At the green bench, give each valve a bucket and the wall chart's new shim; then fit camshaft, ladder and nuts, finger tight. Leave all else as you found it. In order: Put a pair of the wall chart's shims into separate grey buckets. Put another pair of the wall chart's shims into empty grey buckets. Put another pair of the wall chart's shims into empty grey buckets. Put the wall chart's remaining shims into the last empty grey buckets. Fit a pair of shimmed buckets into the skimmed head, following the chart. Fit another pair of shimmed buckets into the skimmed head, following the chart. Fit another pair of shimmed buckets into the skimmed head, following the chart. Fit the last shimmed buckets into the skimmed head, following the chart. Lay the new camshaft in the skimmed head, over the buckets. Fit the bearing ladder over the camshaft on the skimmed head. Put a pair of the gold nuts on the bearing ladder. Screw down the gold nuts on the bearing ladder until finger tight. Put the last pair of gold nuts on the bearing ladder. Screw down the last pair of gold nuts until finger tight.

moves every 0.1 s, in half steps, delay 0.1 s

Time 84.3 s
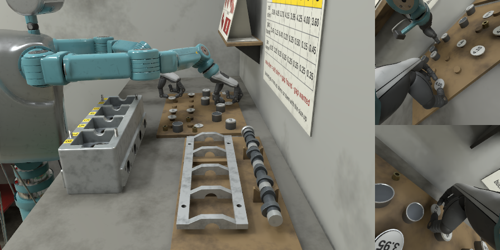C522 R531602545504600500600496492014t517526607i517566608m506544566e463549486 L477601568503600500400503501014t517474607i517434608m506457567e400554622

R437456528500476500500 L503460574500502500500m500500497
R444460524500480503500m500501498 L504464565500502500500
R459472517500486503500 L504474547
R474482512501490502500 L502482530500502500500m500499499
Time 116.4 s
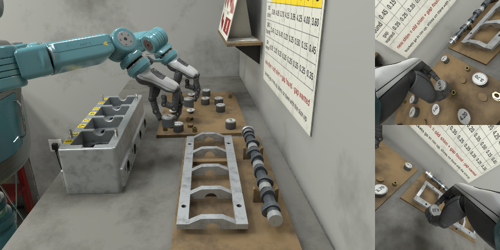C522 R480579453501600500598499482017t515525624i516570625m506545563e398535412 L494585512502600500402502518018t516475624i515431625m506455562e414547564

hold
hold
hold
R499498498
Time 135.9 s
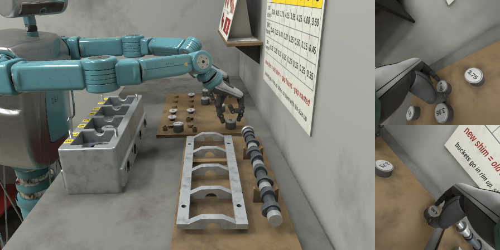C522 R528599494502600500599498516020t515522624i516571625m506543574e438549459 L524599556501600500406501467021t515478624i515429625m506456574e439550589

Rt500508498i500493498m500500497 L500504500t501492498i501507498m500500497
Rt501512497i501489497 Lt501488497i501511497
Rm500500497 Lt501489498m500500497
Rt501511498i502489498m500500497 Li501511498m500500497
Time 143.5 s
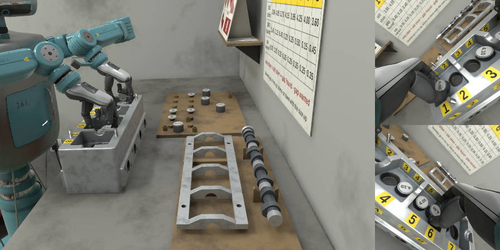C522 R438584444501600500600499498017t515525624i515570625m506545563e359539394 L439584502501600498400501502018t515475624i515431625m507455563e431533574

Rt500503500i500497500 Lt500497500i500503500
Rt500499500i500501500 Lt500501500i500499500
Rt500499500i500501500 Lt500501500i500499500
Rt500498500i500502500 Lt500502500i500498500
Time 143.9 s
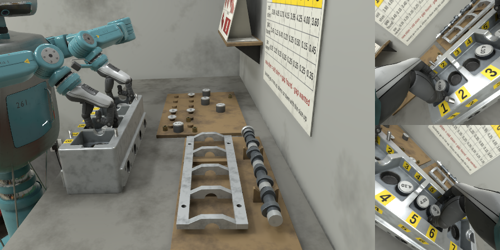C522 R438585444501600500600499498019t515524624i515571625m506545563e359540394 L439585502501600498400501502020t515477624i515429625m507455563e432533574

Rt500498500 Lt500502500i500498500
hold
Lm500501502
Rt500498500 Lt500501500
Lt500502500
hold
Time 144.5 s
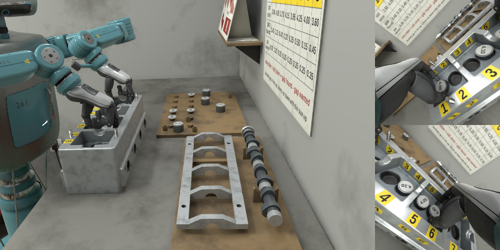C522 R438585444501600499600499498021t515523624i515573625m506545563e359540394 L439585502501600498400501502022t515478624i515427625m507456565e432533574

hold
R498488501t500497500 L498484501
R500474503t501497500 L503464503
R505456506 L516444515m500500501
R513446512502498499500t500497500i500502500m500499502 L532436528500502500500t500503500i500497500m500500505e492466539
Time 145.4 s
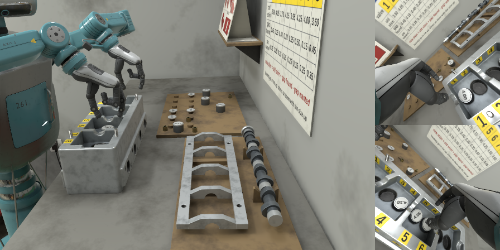C522 R444572449501600500600499500027t515518624i515575625m506544567e366534399 L450571511501600498400501505027t514482624i515424625m507456571e430528586

R561498558499492498500t500500501m500499505 L582500567502506499500
R561502558500494500500 L582502567500506500500
R561502558502494499500 L582502567500504500500
R561500558502494499500m500500501 L582500567500504497500
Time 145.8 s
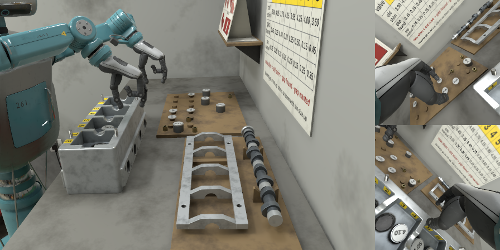C522 R457571462501600499600499506027t515517624i515576625m506543573e379532410 L468571525500600499400500509028t514483624i515424625m507456574e428532600

R561500555500494500500e548496564 L582498567500506497500e489508533
R563500557500492500500 L582500567502506499500
R561498558500492497500 L582500567500506500500
R560504557500494497500 L582502567500504500500
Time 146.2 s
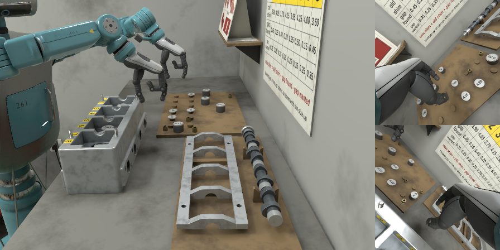C522 R470571474501600500599499511027t515518625i515576625m506543574e390532425 L486571540501600499401501513028t514483624i515424625m507456574e426535607

R557516554499494498500 L582500567500504497500
R553532549500494500500 L579508564500506497500
R539554535502496499500 L570532556
R523570520 L555558545502504499500e506524495
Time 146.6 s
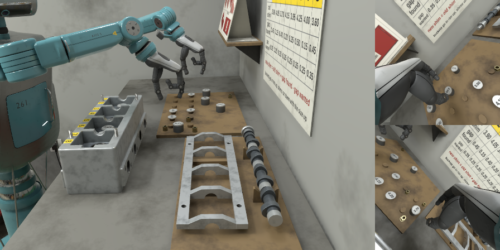C522 R482575486500600500599500515027t515518625i515576625m506543574e398536441 L503572554501600499401501516028t514483624i515424625m507456574e426538608

R511570506 L534576527e503528500
R501560502 L513580509
R500544500 L503566503
R500528500 L500544500
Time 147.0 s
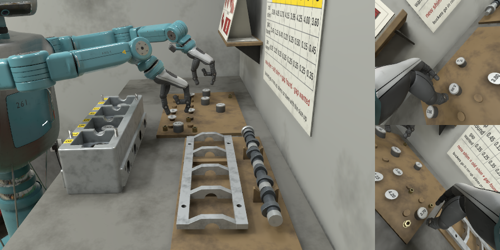C522 R485589489501600500599499516027t515518625i515576625m506543574e400543444 L511586561501600500402501518028t514483624i515424625m507456574e427544608

R500514500 L500522500
hold
hold
hold
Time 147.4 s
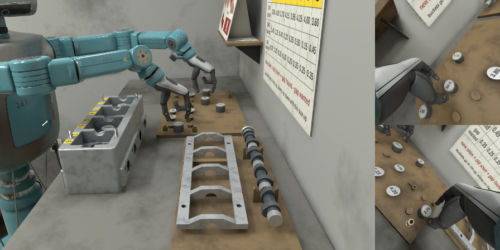C522 R485593489501600501599499516027t515518625i515576625m506543574e400545444 L511592561502600500402502518028t514483624i515424625m507456574e427547608

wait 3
R501510507 L501510492
R500520516e504502510 L500520484
R500526516 L500526484
R501522510t500504500i500497500 L501526489t500497500i500503500
R500522506t500509500i500491500 L499522493t500492500i500508500
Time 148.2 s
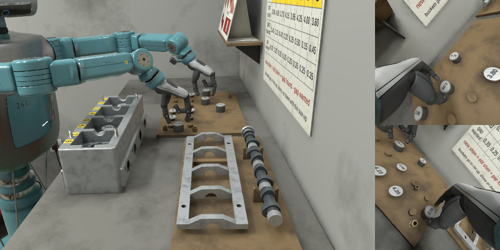C522 R485596491501600500599499516027t515518625i515576625m506543574e400546446 L511596559501600500402501518028t514483624i515424625m507456574e428549607

R500518503t500502500i500496500 L500518497t500497500i500504500
R500512500t501506499i501494499m500500499 L500512500t501495499i501505499m500500499
Rt501510498i501491498m500500497 Lt501491498i501508498m500500497
Rt501514497i501488497 Lt501487497i501512497
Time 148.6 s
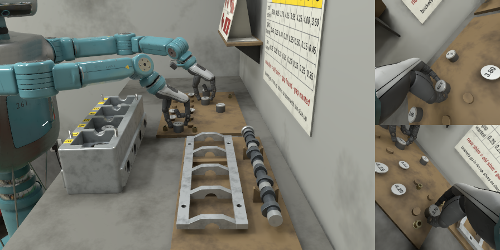C522 R485600492501600501599499516019t515523625i515570625m506543574e401548446 L511600558502600500402502518020t515478624i515430625m507456574e428550606

Rm500500497 Lt501488498m500500497
Rt501513497i502487497m500500497 Lm500500497
Rm500500497 Li502511498m500500497
R500498500m500500497 L500496500m500500497
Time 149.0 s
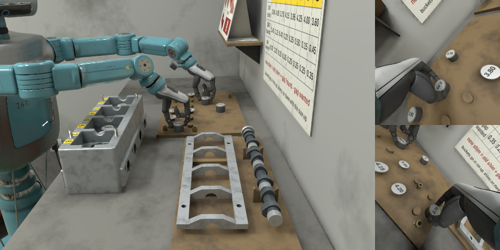C522 R485600492501600501599499516017t515525624i515569625m507544570e401548446 L511600558502600500402502518017t515475624i515431625m507456570e428550607

R500482500m500500497 L500482500m500500497
R500462500 L497462500e497478503
R500436500m500500497 L479436500m500500497e492466515
R500414500 L460418500e485462529
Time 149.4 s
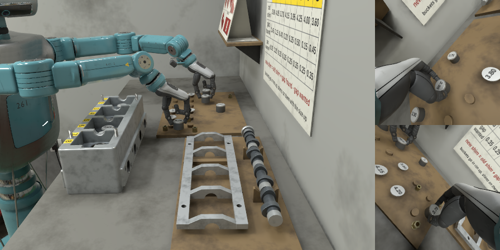C522 R485596492501600500599499516017t515525624i516569625m507544566e400546446 L511596558502600500402502518017t515475624i516431625m507456566e428548607

R496402495 L446412502e482460534
R490402485m500501498 L436414500m500499498
R472420461500502500500 L426422482
R455446436500504500500 L420438463498498501500
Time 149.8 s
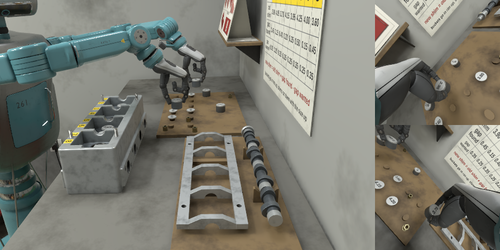C522 R485577490502600501599498516017t515525624i516569625m507544564e399537446 L500578558502600500402502518017t515475624i516431625m507456564e424540614

R448474418500506500500e461476406 L424464439500496503500
R445492412498508501500 L426484424501494502500
R443500412500508503500 L427496415501494502500e515480463
R440500412501506502500 L428498414498494501500e516478457
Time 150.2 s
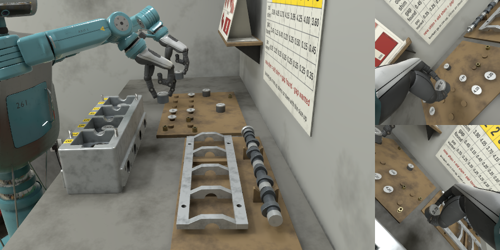C522 R474570475502600500599498512017t515525624i516569625m507545563e392532428 L484570546502600500401502515018t515475624i516431625m507455563e423536613

R440500412500506500500 L428500414498494501500
R441498411500506500500 L430500413500494500500
R443500412498506501500 L431500414500494500500
R443502412500506503500 L431500414500494500500e515480426
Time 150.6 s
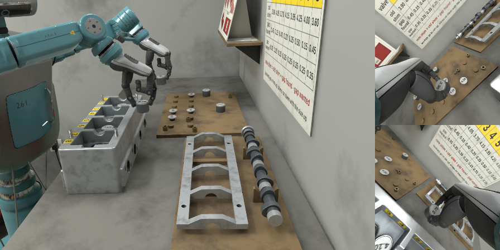C522 R461569456502600500600498507017t515525624i516569625m507545563e379533410 L469570528502600500401502511018t515475624i516431625m507455563e427532602

R441500414500506500500 L430500416500494503500e512480419
R441498414500506500500 L428500414500494503500e508482411
R441498414500506500500 L428498414500494500500e502482411
R444502414500506503500 L431502417500496500500e497486408
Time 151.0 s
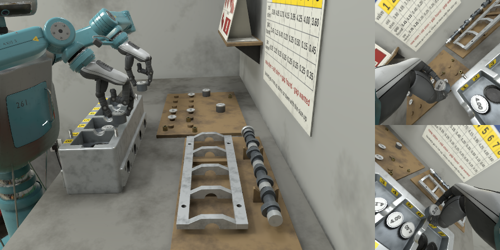C522 R449569437503600500600497503017t515525624i516569625m507545563e363536397 L454569509501600499400501506018t515475624i516431625m507455563e430528585

R450508424498506501500 L436506423500496500500e492492412
R460518442500506500500 L445514436500496500500e490498421
R478532466 L469530464e495506454
R492542488 L491544487498498501500
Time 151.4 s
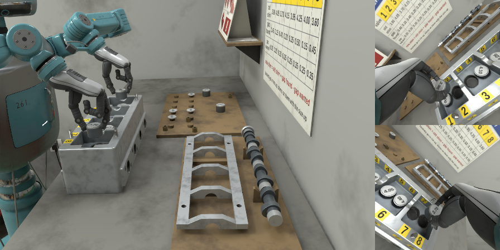C522 R438571421502600500600497498017t515525624i516569625m507545563e349539390 L440571493502600500400502503018t515475624i516431625m507455563e429526566

R501540502498500501500 L500544500
R501532502 L501536502
R500518500 L500520500
R500506500
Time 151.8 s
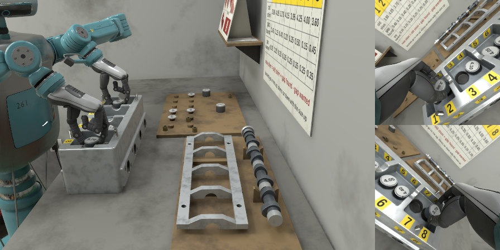C522 R438580419502600499600498498017t515525624i516569625m507545563e347542389 L439580492501600499400501502018t515475624i516431625m507455563e429530564

hold
hold
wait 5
R498502501 L501502502
R498506501 L503504500
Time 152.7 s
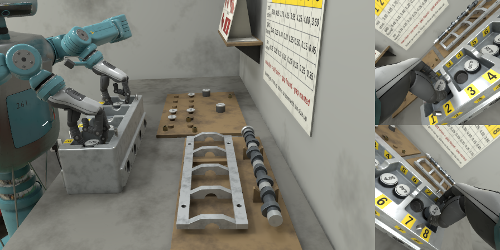C522 R438580419502600499600498498017t515525624i516569625m507545563e347543389 L439581491501600499400501502018t515475624i516431625m507455563e430530564

R498506501 L501506502
R500506500 L500506500
R500506500 L500506500
R500506500 L500506500
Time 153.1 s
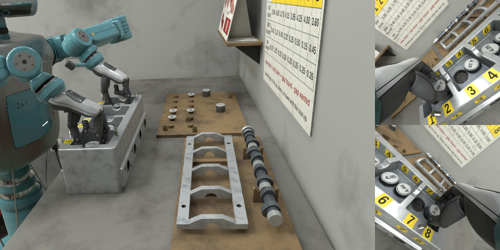C522 R437582420502600499600498498017t515525624i516569625m507545563e347543389 L439582492501600499400501502018t515475624i516431625m507455563e430531564

R500504500 L500504500
hold
L500500500
hold
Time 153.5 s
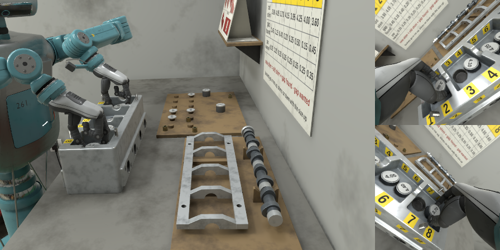C522 R437583419502600499600498498017t515525624i516569625m507545563e346543389 L439583492501600499400501502018t515476624i516431625m507455563e430532564

hold
R500504500 L500504500
R500508500 L500508500
R500510500 L500510500
R500510500t501510498i500491498 L500510500t501492498i501508498
